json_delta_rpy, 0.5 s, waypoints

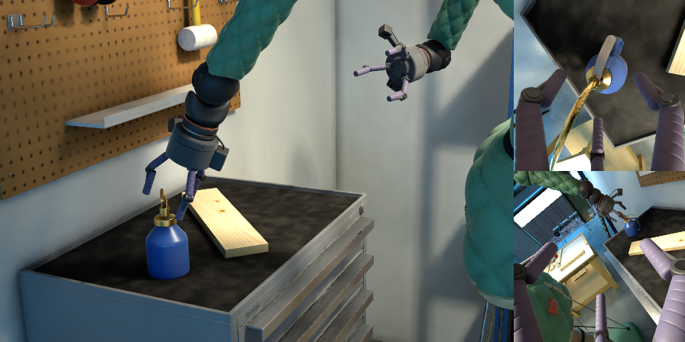R 445 -246 1267, 28 96 -7, 96 -28 -1, 102. L 669 246 1101, 41 4 -91, -16 -98 -11, 87. Camera -49 1282 1514, 45 -85 -28, -89 -45 -3

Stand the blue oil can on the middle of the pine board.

{"right": {"position": {"x": -0.4, "y": -0.4, "z": 0.0}}, "left": {"position": {"x": 13.7, "y": 1.0, "z": -31.1}, "rotation": {"roll": 0.7, "pitch": -0.7, "yaw": 0.3}}}
